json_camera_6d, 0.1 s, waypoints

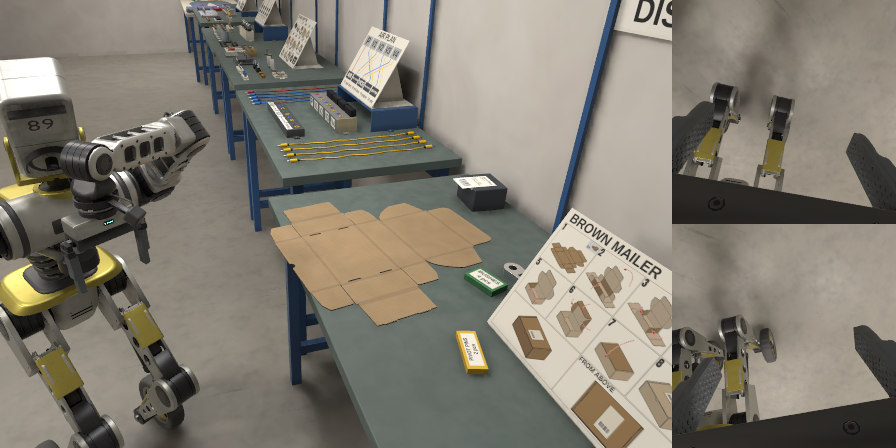R -643 172 738, -1 87 48, -64 37 -68, 110. L -398 83 901, -1 87 49, -64 37 -68, 110. Base. Camera 724, 1 -87 -48
{"right": {"position": [-0.643, 0.172, 0.738], "rotation": [0.770, 0.318, -0.554, -0.638, 0.366, -0.677], "gripper": 0.110}, "left": {"position": [-0.398, 0.083, 0.901], "rotation": [0.770, 0.318, -0.553, -0.638, 0.367, -0.678], "gripper": 0.110}, "base": [0.000, 0.000, 0.000]}

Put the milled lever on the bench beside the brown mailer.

{"right": {"position": [-0.644, 0.171, 0.738], "rotation": [0.769, 0.318, -0.554, -0.639, 0.366, -0.677], "gripper": 0.110}, "left": {"position": [-0.397, 0.083, 0.901], "rotation": [0.770, 0.317, -0.553, -0.638, 0.366, -0.678], "gripper": 0.110}, "base": [0.007, 0.000, 0.023]}
